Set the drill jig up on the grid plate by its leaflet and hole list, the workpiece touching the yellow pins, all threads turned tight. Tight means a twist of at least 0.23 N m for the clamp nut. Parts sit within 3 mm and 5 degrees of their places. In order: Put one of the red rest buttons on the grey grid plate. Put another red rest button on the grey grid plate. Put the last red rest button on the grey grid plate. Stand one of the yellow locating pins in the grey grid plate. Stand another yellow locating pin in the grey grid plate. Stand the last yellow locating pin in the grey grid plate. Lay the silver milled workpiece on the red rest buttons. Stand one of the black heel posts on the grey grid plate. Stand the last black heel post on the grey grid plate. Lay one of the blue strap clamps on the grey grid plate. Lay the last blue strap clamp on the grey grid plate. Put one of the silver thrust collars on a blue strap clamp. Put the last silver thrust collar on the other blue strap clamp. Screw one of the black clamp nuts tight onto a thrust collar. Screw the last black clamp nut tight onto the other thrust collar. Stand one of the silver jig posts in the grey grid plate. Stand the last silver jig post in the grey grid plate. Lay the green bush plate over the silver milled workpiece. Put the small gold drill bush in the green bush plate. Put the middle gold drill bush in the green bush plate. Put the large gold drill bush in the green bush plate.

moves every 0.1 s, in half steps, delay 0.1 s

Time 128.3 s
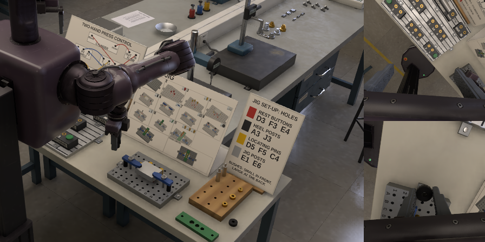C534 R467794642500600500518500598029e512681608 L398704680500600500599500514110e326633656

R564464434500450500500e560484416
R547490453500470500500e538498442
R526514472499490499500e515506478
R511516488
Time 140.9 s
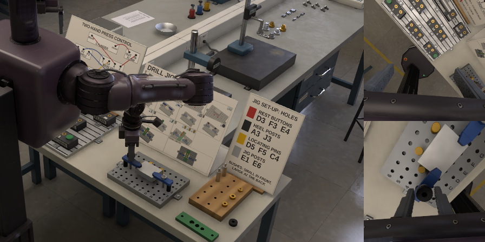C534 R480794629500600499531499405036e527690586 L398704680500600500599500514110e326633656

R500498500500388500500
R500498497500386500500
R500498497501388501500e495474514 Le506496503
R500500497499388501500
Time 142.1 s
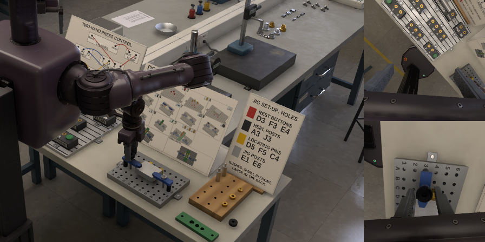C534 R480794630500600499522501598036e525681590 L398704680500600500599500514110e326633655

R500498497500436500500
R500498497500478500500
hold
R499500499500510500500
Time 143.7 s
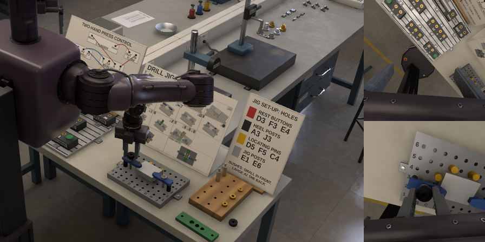C534 R480794629500600500589500455029e528694583 L398704680500600500599500514110e326633656

R499500499500612500500
R499500499500614500500
R499500499500614500500e497516497
R499500499500612500500
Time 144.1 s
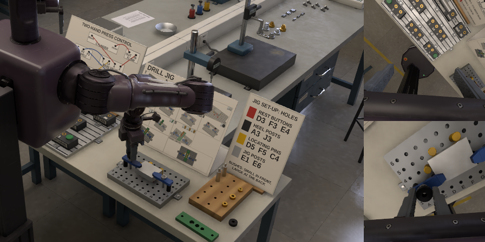C534 R480794629500600500534500406029e528698581 L398703680500600500599500514110e326633656

R499500499500612500500e497510500
R499500499500612500500e499498504
R499500499500612500500
R499500499500614500500e497498506
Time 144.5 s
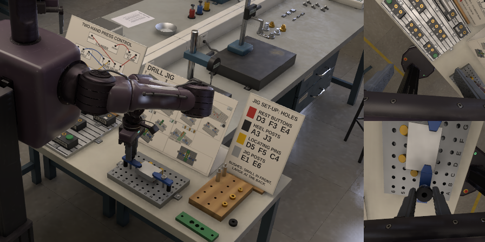C534 R480794629500600500450500413029e528699580 L398703680500600500599500514110e326633656

R499500499500614500500e497494509
R499500499500614500500
R499500499500612500500e497502503
R499500499500604500500e497498506
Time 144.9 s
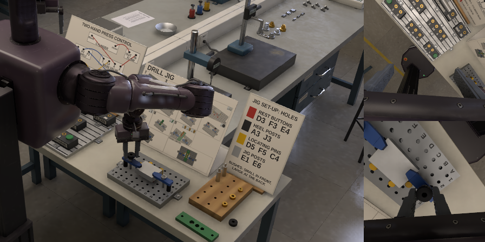C534 R480794629500600500402500483029e528700580 L398704680500600500599500514110e326633656

R499500499500566500500
hold
hold
hold
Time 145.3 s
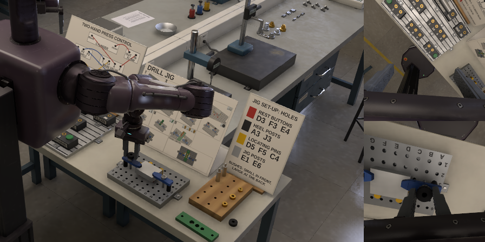C534 R480794629500600500405500532029e528700580 L398703680500600500599500514110e326633656

R499500499500500500510
R499500499500500500507
hold
hold
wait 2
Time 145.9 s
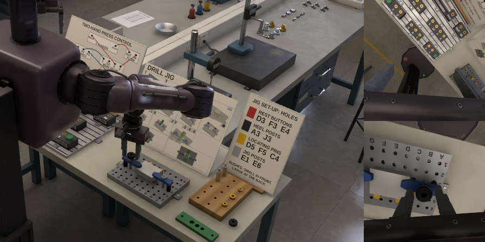C534 R480795629500600500405500533036e528700580 L398704680500600500599500514110e326633656

R500498497500474500500
R500498497500428500500e498482514
R499498499500398500500
R499498499500388500500
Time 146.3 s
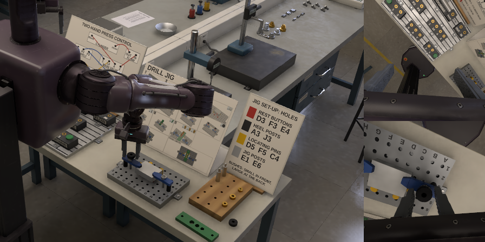C534 R480795629500600499400500507036e528698581 L398703680500600500599500514110e326633656

R500500497500386500500
R501500499500388500500e499478513
R500500497500388500500
R499498499500386500500
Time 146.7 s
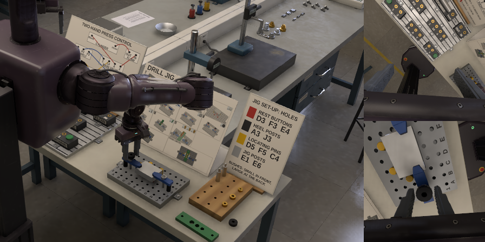C534 R480795630500600499438499422036e528693584 L398703680500600500599500514110e326633656

R500498497500386500500e496480513
R499498499500388500500
R500498497500388500500e493478516
R500498497500388500500
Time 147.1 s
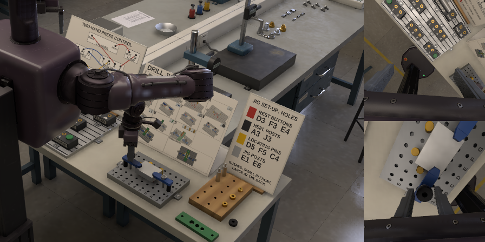C534 R480794630500600499510499400036e527689586 L398703680500600500599500514110e326633656

R500498497501388501500e493472513
R500500497500388500500
R500498500500388500500
R499498499500388500500e499494504
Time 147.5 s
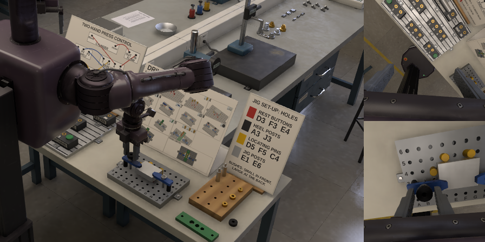C534 R480795629501600500582499443036e526683589 L398703680500600500599500514110e326633656

R500500497500388500500
R500500497499386501500e501502499
R500498497500386500500
R500500497500388500500e501504499
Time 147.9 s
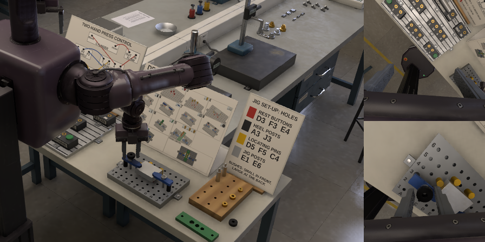C534 R480794630500600499596500526036e526682590 L398703680500600500599500514110e326633656

R500498500500388500500
R500498497500388500500e501500501
R499498499500388500500e500502503
R500500497499386501500
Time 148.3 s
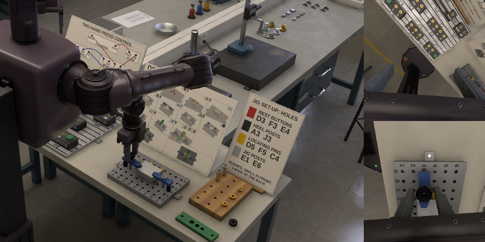C534 R480794629500600500532500595036e525682590 L398703680500600500599500514110e326633656

R501498499499412501482
R500500497500460500500
hold
hold
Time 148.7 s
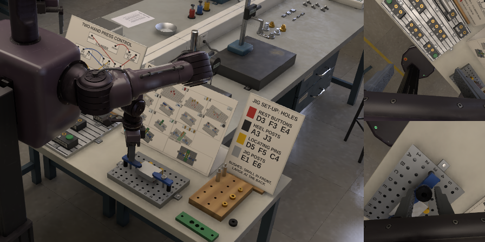C534 R480795630500600499482501598036e525680591 L398703680500600500599500514110e326633656

R500498497
hold
hold
hold
R500498500500526500500
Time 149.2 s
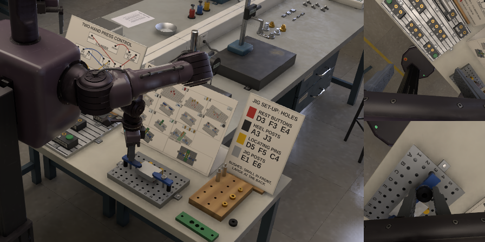C534 R480795629500600499482501598029e525680591 L398703680500600500599500514110e326633656

R499498499500572500500
R499498499501602499500
R499498499501612499500
R500498497501612501500
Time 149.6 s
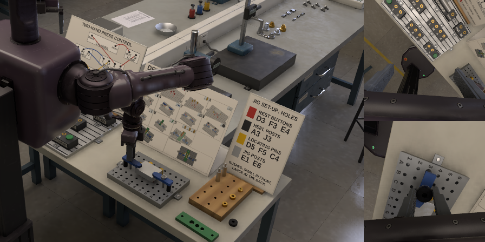C534 R480795629500600499539501592029e526685589 L398703680500600500599500514110e326633656

R500498497503612500500e502520489
R500498497501614499500
R500498497500612500500
R500498497500612500500
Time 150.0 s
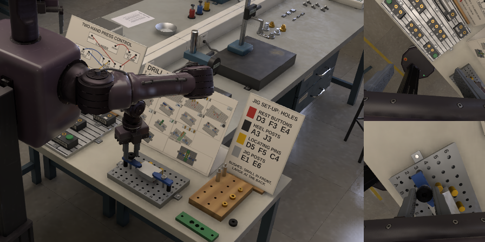C534 R480795630500600500596500529029e527690585 L398703680500600500599500514110e326633656

R499498499501614499500
R497498497501614499500e498520496
R497498497500612500500
R497498497500612500500
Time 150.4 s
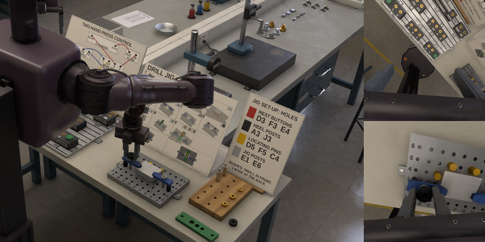C534 R480795630500600500584500445029e528695583 L398704680500600500599500514110e326633656

R497498497500612500500e498516496
R497498497500612500500
R497498497500612500500
R497498497500614500500
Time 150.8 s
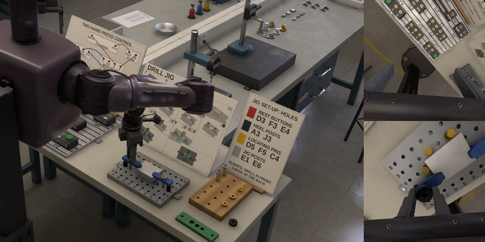C534 R480795629500600500513500401029e528699581 L398703680500600500599500514110e326633656

R496498499500614500500e499500504
R496498499500612500500e500494506
R497498500500612500500
R497498500500612500500e499498504
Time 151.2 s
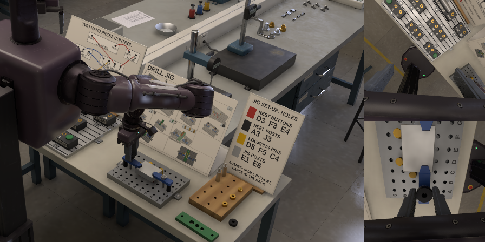C534 R480795629500600499441500419029e528699580 L398703680500600500599500514110e326633656

R497498500500612500500e500492506
R497498500500614500500
R497498500501614499500
R497498500501586499500e499510499
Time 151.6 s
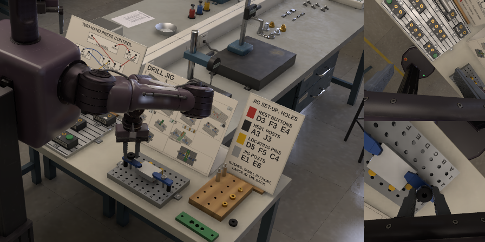C534 R480795629500600499400500493029e528700580 L398703680500600500599500514110e326633656

R497498500501540499500
R499498499500510500500
hold
hold
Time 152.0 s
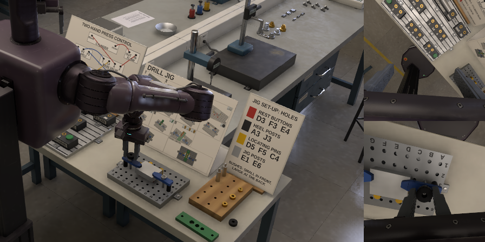C534 R480795629500600499405500532029e528702579 L398703680500600500599500514110e326633656

R500498500500500500510
R500498500500500500507
hold
hold
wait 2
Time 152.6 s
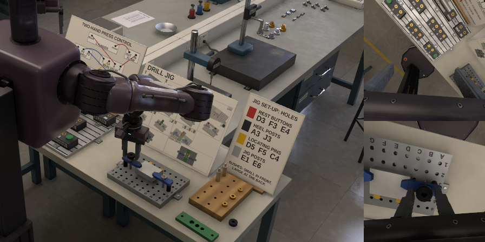C534 R480795630500600499405500533036e528702580 L398703680500600500599500514110e326633656

R497500497500474500500e502488507
R498500496500430500500e501472517
R500498497500402500500
R499498499500394500500e499476516
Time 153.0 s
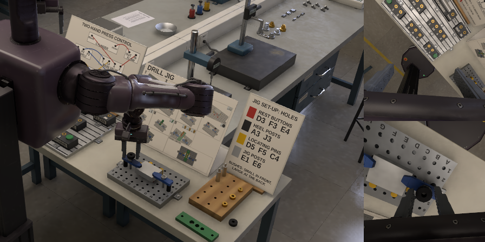C534 R480795629500600499401500488036e528698582 L398703680500600500599500514110e326633656

R500498497500394500500
R501498499500394500500
R500500497500392500500e500482508
R500500497500392500500
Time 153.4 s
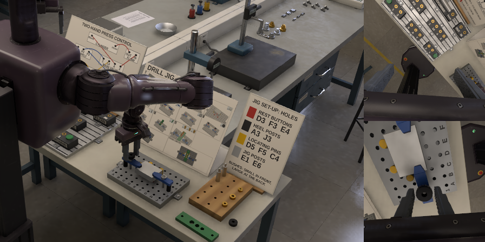C534 R480795629500600499442500419036e528693584 L398703680500600500599500514110e326633656

R500498497500392500500
R499498499500392500500
R499498499500394500500
R499498499500394500500
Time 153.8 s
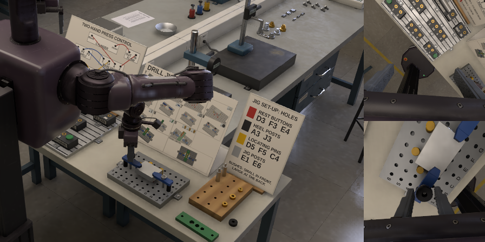C534 R480795630501600499511499401036e527691586 L398703680500600500599500514110e326633656

R500500497500392500500
R500500497500392500500e495476514
R500498497499394501500
R500498497499392501500
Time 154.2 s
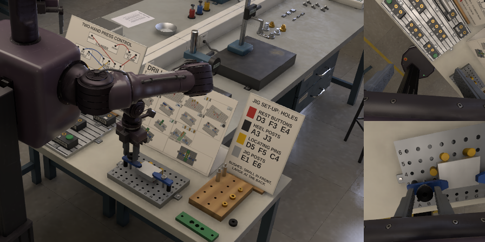C534 R480795629500600499586499449036e526685589 L398704680500600500599500514110e326633656

R500498500500392500500
R500498500501394501500
R500500497500394500500e501502499
R500498497500392500500
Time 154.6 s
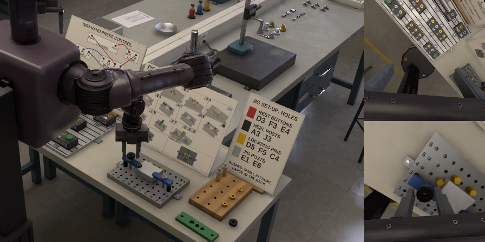C534 R480795630500600500596500529036e525682590 L398703680500600500599500514110e326633656

R500500497500392500500e503506497
R499498499500392500500
R500500497500394500500e501500501
R500498497500394500500e501500499
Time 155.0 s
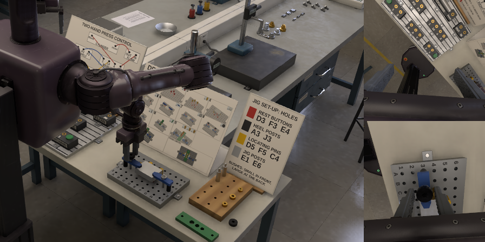C534 R480795630500600500543500590036e525682590 L398704680500600500599500514110e326633656

R500498497499392501500
R499500499499392501500
R501500499500418500482
R500498497500462500500
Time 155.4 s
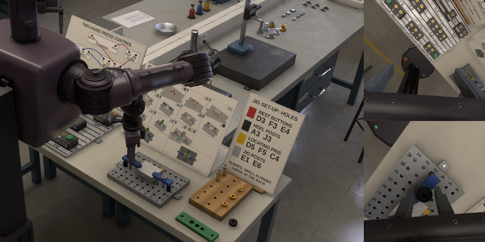C534 R480795630500600499475501597036e525680592 L398704680500600500599500514110e326633656

R500498497500490500500
hold
hold
hold
R499498499500526500500
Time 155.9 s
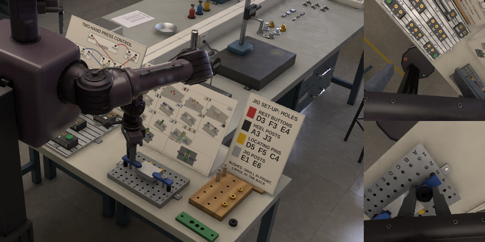C534 R480795629500600499465501594029e524679592 L398703680500600500599500514110e326633656

R499500499500570500500
R499500499501600499500
R499500499501610499500
R499500499501610501500e508520486
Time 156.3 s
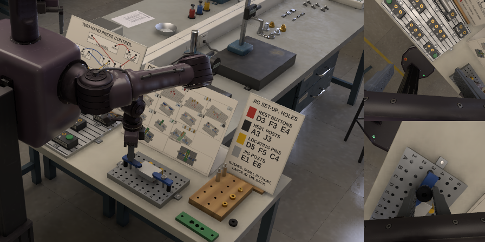C534 R480795629500600499510501599029e525682590 L398703680500600500599500514110e326633656

R499500499503610500500
R499500499501610499500
R499500499501610499500
R499500499501608499500
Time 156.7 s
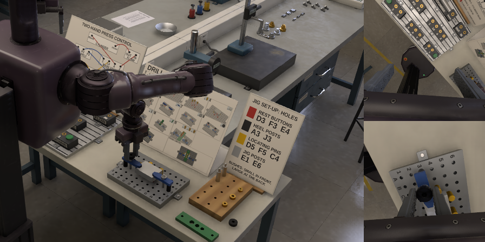C534 R480795629500600499587500549029e527689586 L398703680500600500599500514110e326633656

R499500499501608499500
R499500499501610499500e501518493
R499500499501610499500
R499500499501608499500
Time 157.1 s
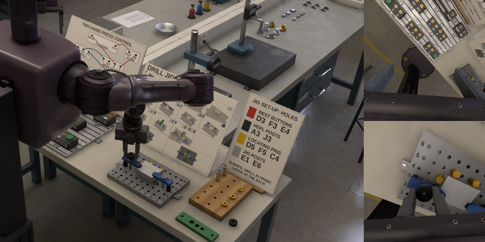C534 R480795629500600499595500468029e528693583 L398703680500600500599500514110e326633656

R499500499500608500500
R499500499500610500500e498516496
R499500499500610500500
R499500499500610500500
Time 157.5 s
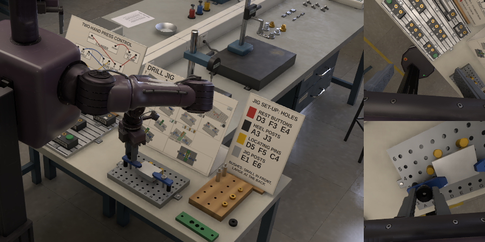C534 R480795629500600500539500408029e528698581 L398703680500600500599500514110e326633656

R499500499500610500500
R499500499500604500500e497514497
R499500499500596500500e497498506
R499500499500588500500e497494509
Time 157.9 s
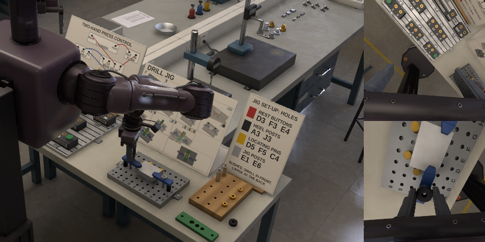C534 R480795629500600500460500408029e528700580 L398703680500600500599500514110e326633656

R499500499500582500500
R499500499500576500500
R499500499500570500500e497498506
R499500499500564500500e498486511
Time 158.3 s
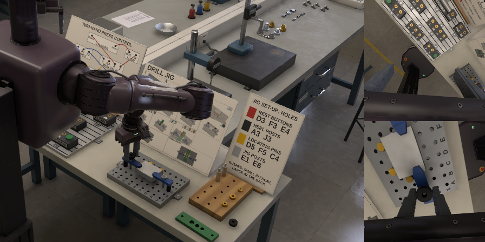C534 R480795629500600500415500448029e528700580 L398703680500600500599500514110e326633656

R499500499500558500500
R499500499500554500500
R499500499500550500500
R499498499500548500500
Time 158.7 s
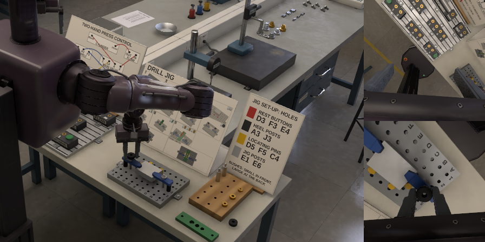C534 R480795629500600499401500487029e528701580 L398704680500600500599500514110e326633656

R500498497500544500500
R497500497500532500500
R497500497500516500500
hold
